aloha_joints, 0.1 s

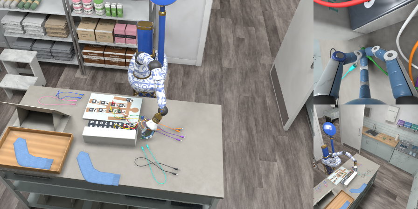R joints -29 56 -7 78 -55 46 -68, 687 101 24, 48 -51 -71, -49 52 -70, 1, tips 0 -6 142, 9 1 144, -10 1 144. Torso joints 530. Base. Camera 1857 306 1796, -64 -6 -76, -11 99 1
[-0.506, 0.974, -0.131, 1.364, -0.955, 0.800, -1.183, 0.01, 0.000, -0.006, 0.142, 0.009, 0.001, 0.144, -0.010, 0.001, 0.144, 0.530, 0.000, 0.000, 0.000]

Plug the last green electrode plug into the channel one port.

[-0.503, 0.958, -0.125, 1.365, -0.948, 0.810, -1.199, 0.11, 0.000, 0.010, 0.132, -0.017, -0.009, 0.123, 0.016, -0.010, 0.125, 0.530, 0.000, 0.000, 0.000]
